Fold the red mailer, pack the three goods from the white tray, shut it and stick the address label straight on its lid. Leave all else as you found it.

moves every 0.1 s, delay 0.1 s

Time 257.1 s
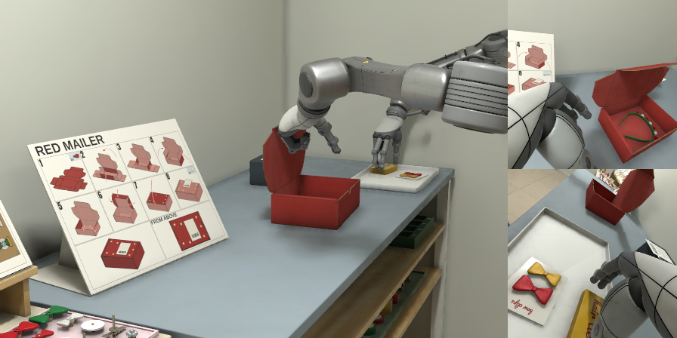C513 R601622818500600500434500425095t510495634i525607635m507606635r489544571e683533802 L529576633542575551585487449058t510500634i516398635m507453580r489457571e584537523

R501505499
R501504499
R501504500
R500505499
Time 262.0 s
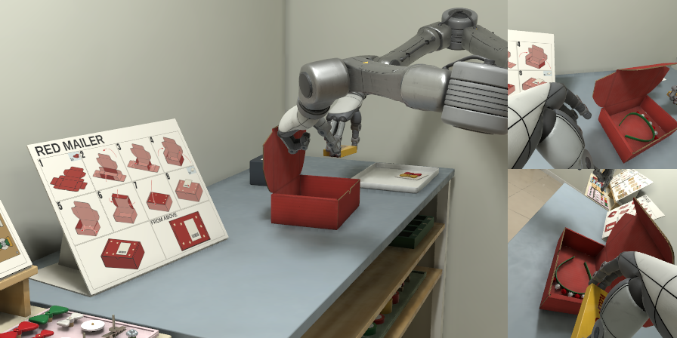C513 R554595722501600500433501425080t510501634i525596635m507598635r489546560e641516788 L529576633542575551585487449058t510500634i516398635m507453580r489457571e584537523

R483504454t498515501e462497478
R483507457t498515500
R481509459t498514500
R481511462t498514500
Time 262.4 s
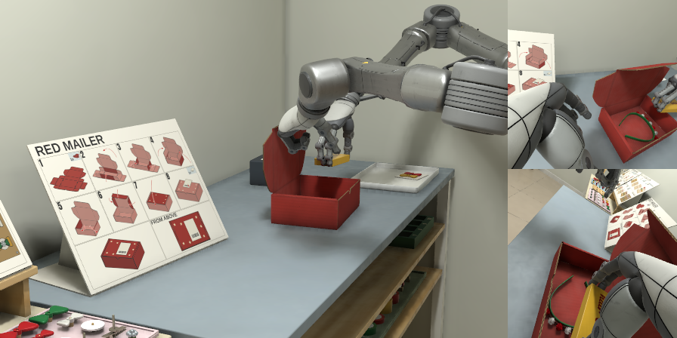C513 R548598706501600500433501425079t510501634i525596635m507598635r489546560e626515779 L529576632542575551585487449058t510500634i516398635m507453580r489457571e584537523

R483515468t498515500
R486518476t498515501e474512483
R491524486t498515501e480516489
R496530495t498514501e485522496
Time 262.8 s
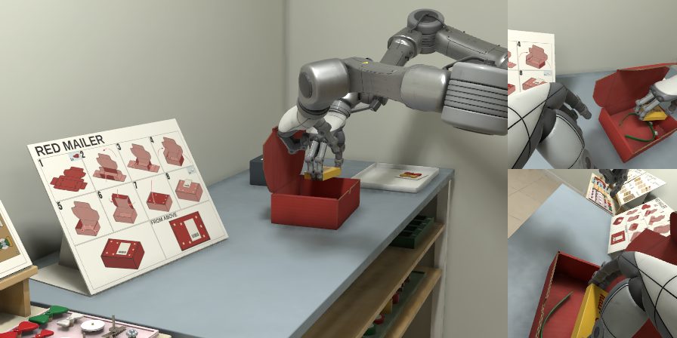C513 R541607695501600500433501425079t510501634i525596635m507598635r489546560e615519771 L529576632542575552585487449058t510500634i516398635m507453580r489457571e584537523

R499534501t498515500e489528501
R500535502t498515500e491530503
R500531502t498515500e493528503
R500524501t498514500e495521502
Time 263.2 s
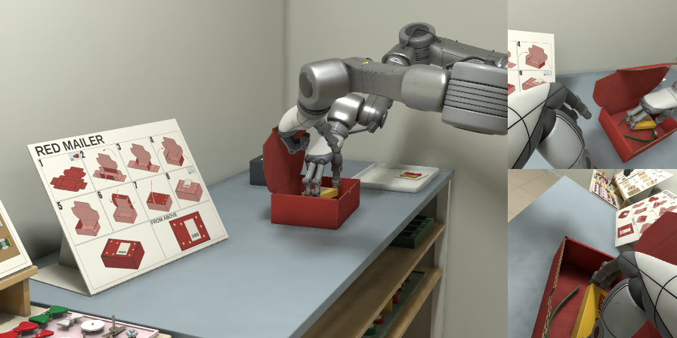C513 R541620695501600500433500425079t510501634i525596635m507598635r489546560e611530772 L529576632542575552585487449058t510500634i516398635m507453580r489457571e584537523

R501518501t498514500e496518501
R501514500t498514500e497515501
R501509501t498515501e498511501
Rt498515501e498504499
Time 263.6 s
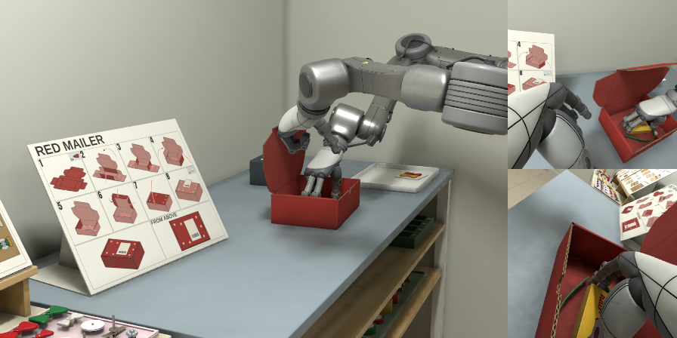C513 R541626695501600500433500425079t510501634i525596635m507598635r489546560e610536773 L529576632542575552585487449058t510500634i516398635m507453580r489457571e584537523

Rt498515501
Rt498515500
Rt497514500
R502499500t497514500
Rt498509501i500496501m500496500
Rt500502500i500499500m500499500
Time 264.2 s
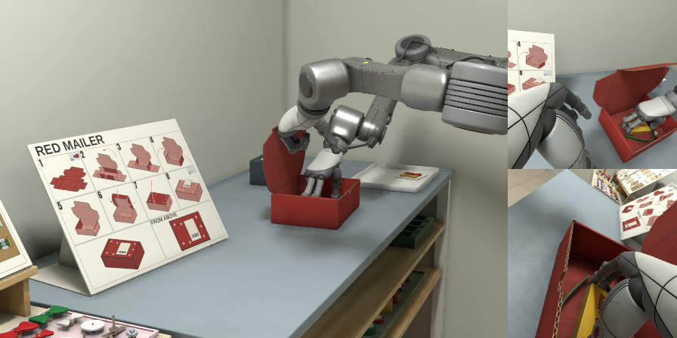C513 R541626695500600500433500426079t510501634i525596635m507598635r489546560e611536773 L529576632542575552585487449058t510500634i516398635m507453580r489457571e584537523

Rt500499500i500501500m500501500
hold
Ri500501500m500501500
Rt500499500i500501500m500501500
Rt499497500i500504500m500505500
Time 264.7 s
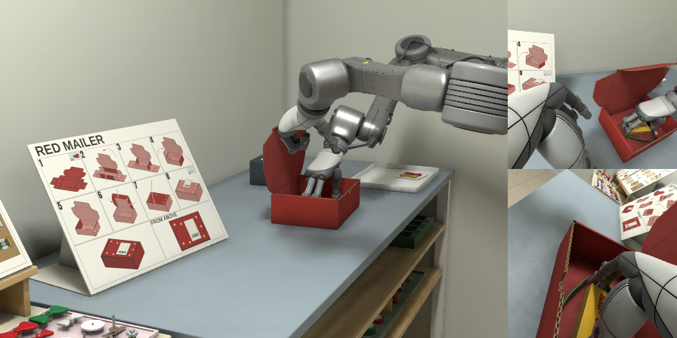C513 R541626695500600500433500426084t510499634i525598635m507599635r489546560e611536773 L529576632542575552585487449058t510500634i516398635m507453580r489457571e584537523

Rt499493500i500508500m500507500r500498504
Rt499495500i500508500r500497507
Rr500498508
Rr500499506
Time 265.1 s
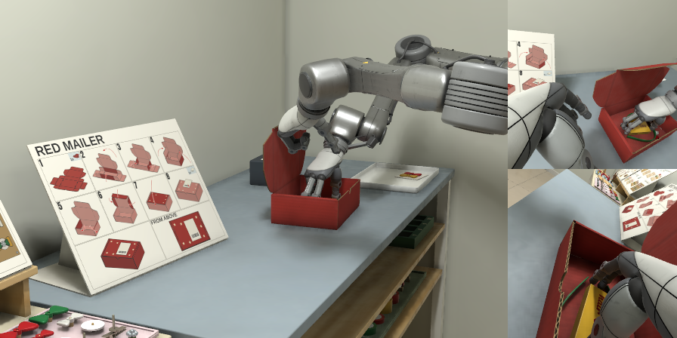C513 R541626695500600500433500426097t509493634i526607635m507606635r489544566e611536773 L529576632542575552585487449058t510500634i516398635m507453580r489457571e584537523

Rt500501500r500500504
R501498500r500500503
Rt500502500
R501495501
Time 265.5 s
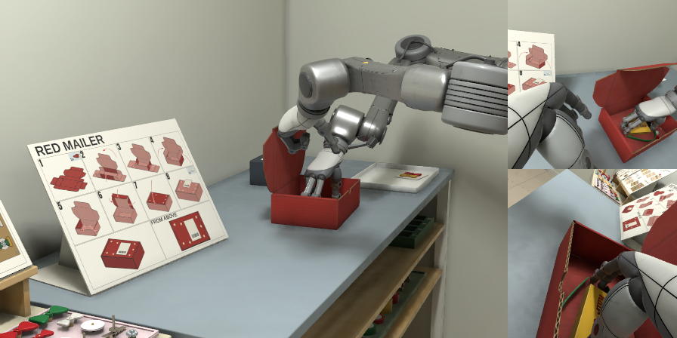C513 R541625695500600500433500426096t509494634i526607635m507606635r489544571e610536773 L529576632542575552585487449058t510500634i516398635m507453580r489457571e584537523

R501486501
R502473502
R503460503
R504454507e512460497
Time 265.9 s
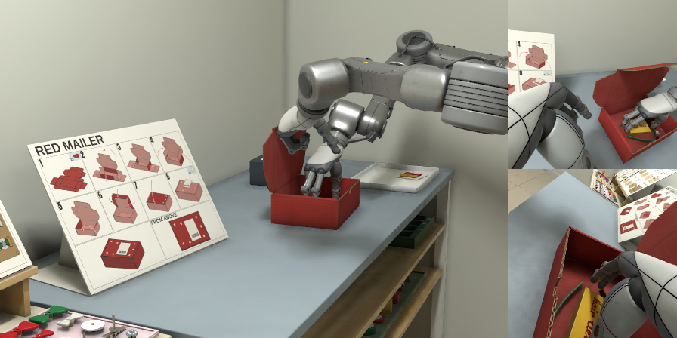C513 R541618696500600500433500425095t510495634i526607635m507606635r489544571e613527773 L529576632542575552585487449058t510500634i516398635m507453580r489457571e584537523

R507454513e517462500
R512461521
R519475534
R525488544
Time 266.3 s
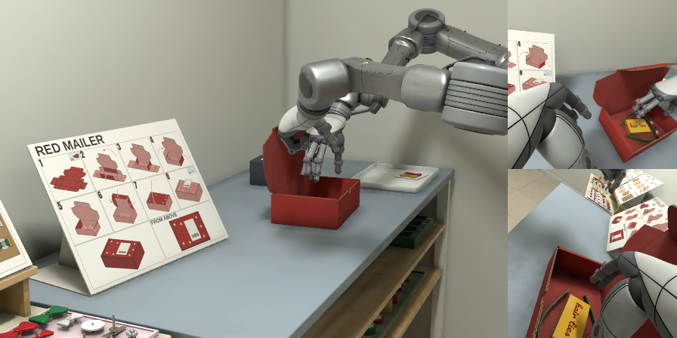C513 R544601702500600500433500425095t510495634i526607635m507606635r489544571e623516777 L529576632542575552585487449058t510500634i516398635m507453580r489457571e584537523

R528495550e539500527
R528496551e541501525
R528496550e542504524
R528497550e542507522
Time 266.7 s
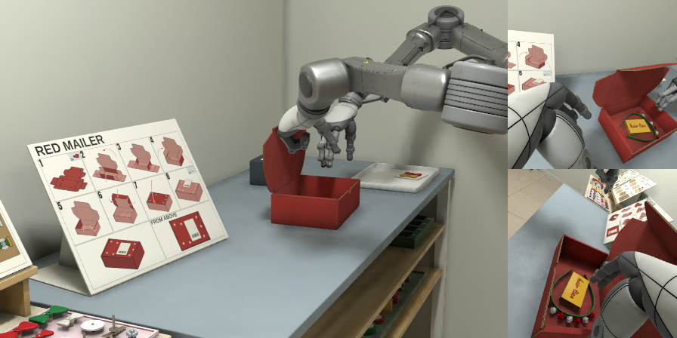C513 R556598724499600499433499426095t510495634i526607635m507606635r489544571e641516788 L529576632542575552585487449058t510500634i516398635m507453580r489457571e584537523

R529497550e542507519
R530498549e542508517
R531500548e542508514
R533503547501499499500e541509512
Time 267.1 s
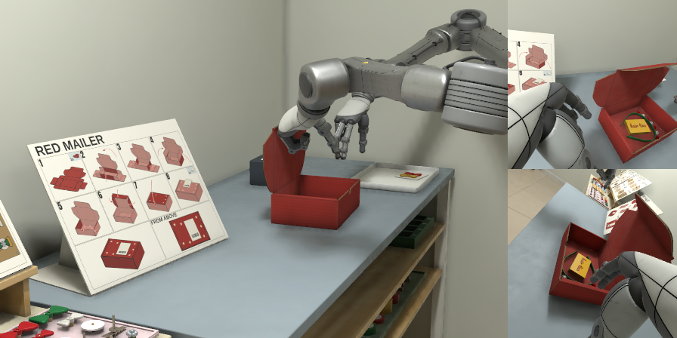C513 R567598744499600499433499426095t510495634i526607635m507606635r489544571e660519796 L529576633542575552585487449058t510500634i516398635m507453580r489457571e584537523

R536506545501498499500e540509509
R537507543500498499500e539508507
R538508543500498499500e537507504
R538508543500498499500
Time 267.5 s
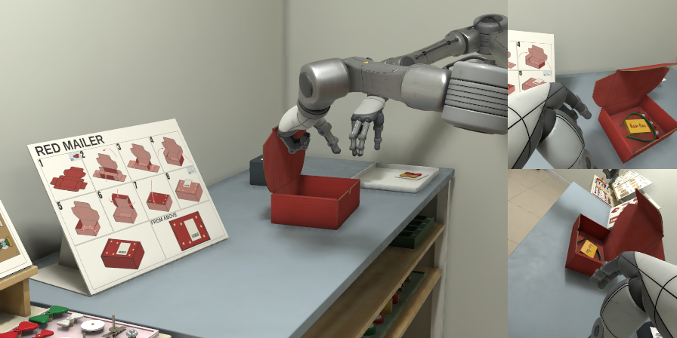C513 R582600762499600499435499424095t510495634i526607635m507606635r489544571e678522799 L529576633542575552585487449058t510500634i516398635m507453580r489457571e584537523

R539509543501497499500
R539509543501497499500
R539509542500497499500
R538508542500498499500
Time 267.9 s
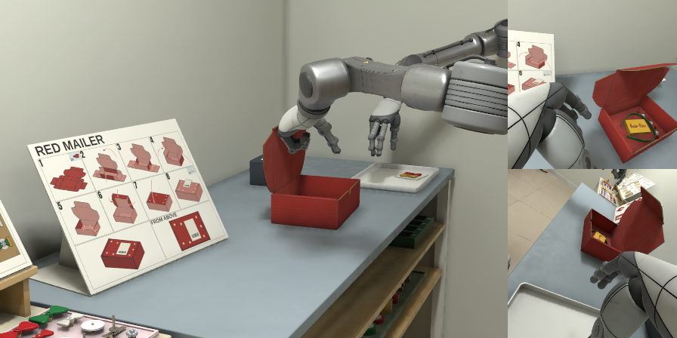C513 R595603778499600500438499422095t510495634i526607635m507606635r489544571e693524798 L529576633542575552585487449058t510500634i516398635m507453580r489457571e584537523

R538508543500498499500
R539508543501498499500
R539509542501497499500
R533508536
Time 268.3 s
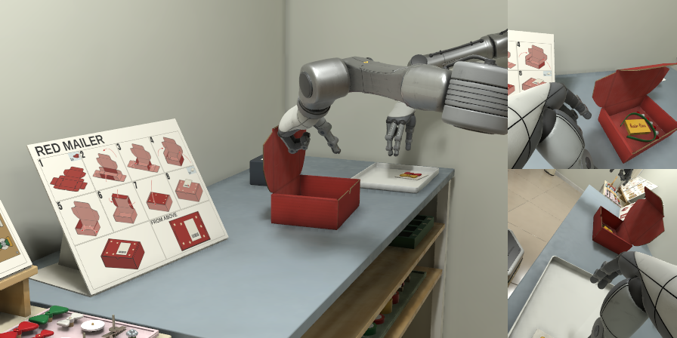C513 R610607795499600500440499420095t510495634i525607635m507606635r489544571e702525797 L529576633542575552585487449058t510500634i516398635m507453580r489457571e584537523

R519504521
R507501507
hold
hold
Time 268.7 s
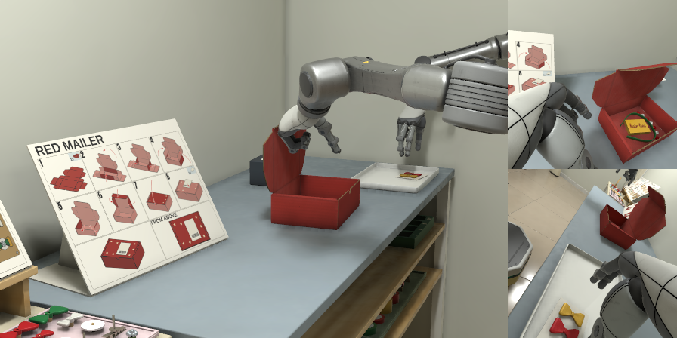C513 R617608802499600500442499419095t509495634i525607635m507606635r489544571e704525796 L529576633542575551585487449058t510500634i516398635m507453580r489457571e584537523

hold
Rt500499500i498501500m499488498
Rt500498500i495503500m498464488
Rt499496499i492505499m499446464
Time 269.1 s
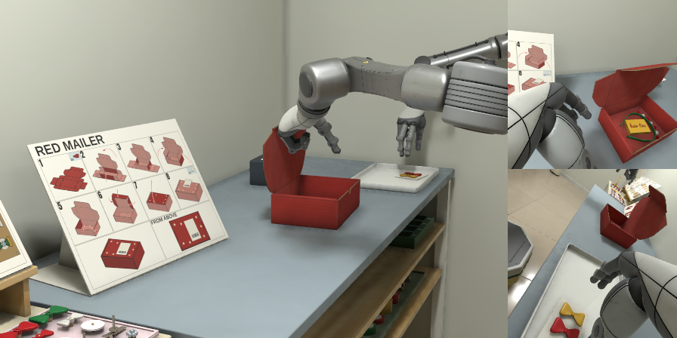C513 R617608802500600500441500419093t509494634i524608635m506600634r489544571e704525796 L529576633542575551585487449058t510500634i516398635m507453580r489457571e584537523

Rt499496499i493504499m501455449
Rm502477458
hold
Rm500499494
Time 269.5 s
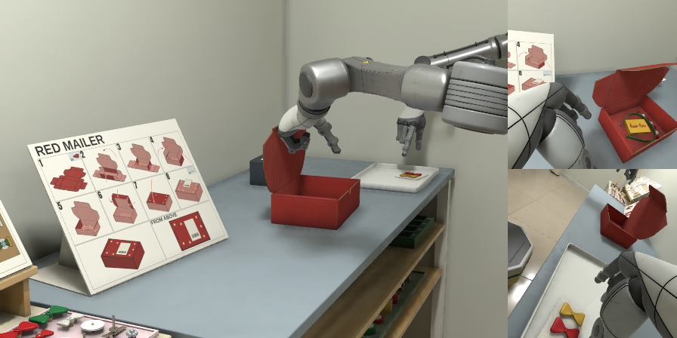C513 R617608802500600500441500419074t509490633i517613634m507547582r489544571e704525796 L529576633542575551585487449058t510500634i516398635m507453580r489457571e584537523

hold
R501500499t501506501i500497501
R501503499t502509501i500494501
R501505499t502512501i500491501
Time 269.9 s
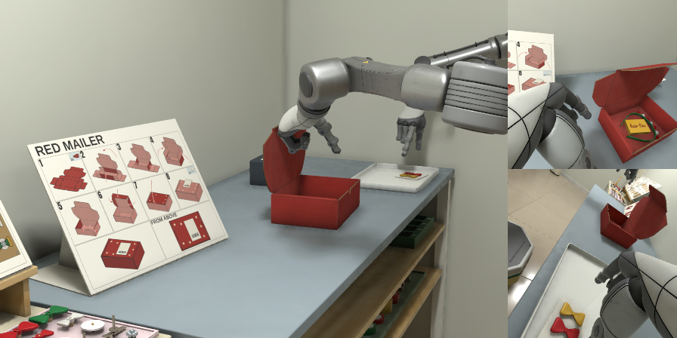C513 R617609802500600500441500419067t510495634i517609635m507547580r489544571e704525796 L529576633542575551585487449058t510500634i516398635m507453580r489457571e584537523

R500505500t502511500i500490500
R500505500t502511498i500490500
R501505499t502510494i499490497
R501505499t503510491i500489494
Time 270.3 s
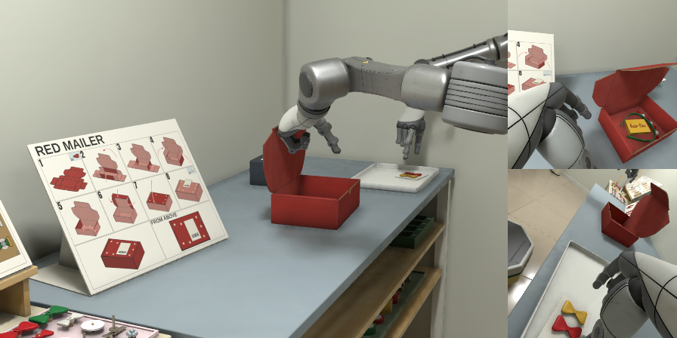C513 R617612802500600500441500419043t512511631i516594634m507547580r489544571e703526797 L529576633542575551585487449058t510500634i516398635m507453580r489457571e584537523

R501505499t502508492i500489491
R500505499t501504495i500495495
R500505499t501503497i500496495
R500505499t500500502i500499501
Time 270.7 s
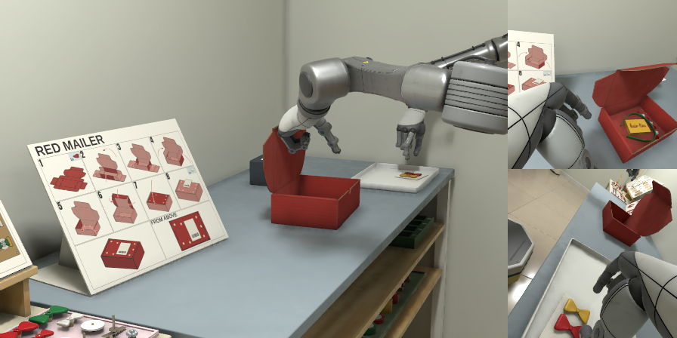C513 R617614802500600500442500419032t514518623i516585626m507547580r489544571e702526797 L529576633542575551585487449058t510500634i516398635m507453580r489457571e584537523

R501505499t500498502i500500499
R501506499t500501499i500498498
R501506499t500502501i500497499
R500506499t500500499i500500499
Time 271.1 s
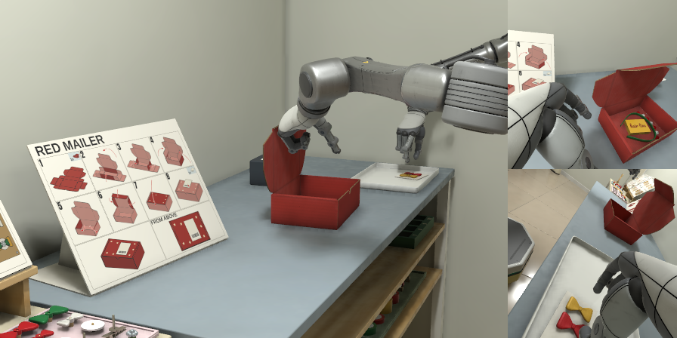C513 R617617802500600500441500419031t514518624i516583625m507547580r489544571e701526798 L529576633542575551585487449058t510500634i516398635m507453580r489457571e584537523

R500507499t500500501i500500499
R501509499t500504499i500496499m500500499r500500499
R501510499t500500499i500500499m500501500r500499500
R501509499t500500499i500499500m500500501r500499500
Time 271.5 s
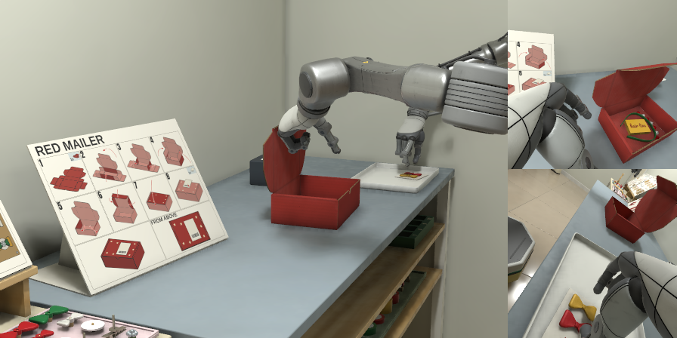C513 R617621802500600500441500419029t514519624i516581624m507547580r489543571e699527798 L529576633542575551585487449058t510500634i516398635m507453580r489457571e584537523

R501509499t500498498i500502499m500500501r500500501
R501511499t500500498
R500515499
R500515500e487502503
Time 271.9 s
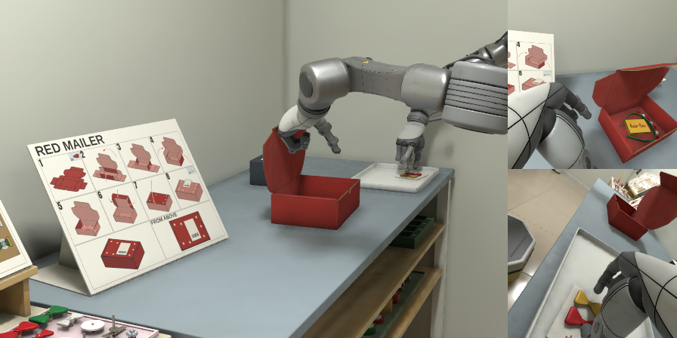C513 R617627802500600500442500419030t514518622i516583623m507547581r489543572e696528799 L529576633542575551585487449058t510500634i516398635m507453580r489457571e584537523

R500509500500500500500
R501502499
hold
Ri500501501
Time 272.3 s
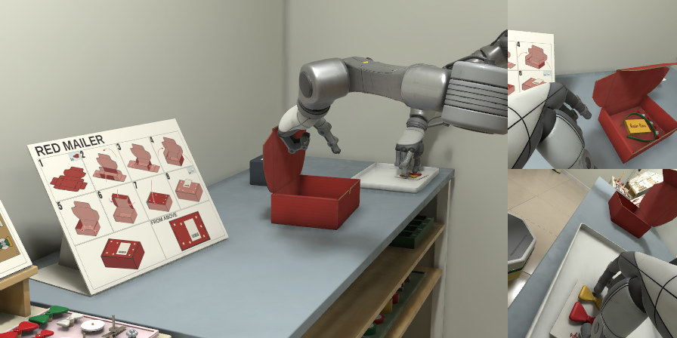C513 R617629802500600500441500419030t514518622i516583623m507547581r489543572e695528799 L529576633542575551585487449058t510500634i516398635m507453580r489457571e584537523

Rt500503500i500497500
Rt501505500i501495500
hold
Ri500495500
Rt499497500i500496500
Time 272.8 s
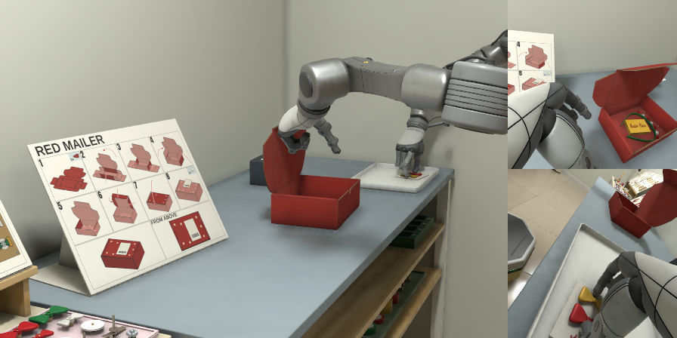C513 R617629802500600500441500419024t515522622i517578623m507547581r489543572e695528799 L529576633542575551585487449058t510500634i516398635m507453580r489457571e584537523

R500499499i500496501
Ri500496500
Ri501496500
R501499500i501495500
